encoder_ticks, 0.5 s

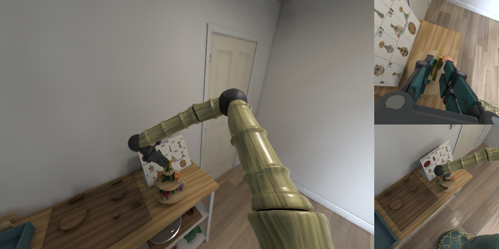R joints 119 29 52 106 -88 -92 -31, 737 -208 306, 8 -57 -82, -99 -14 0, 24. Torso joints 805. Camera 132 -44 829, 81 -43 -40, -47 -88 0
3407,2375,2635,3249,1041,998,1698,24,805

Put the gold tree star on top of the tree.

3425,2368,2645,3246,1062,984,1690,24,805
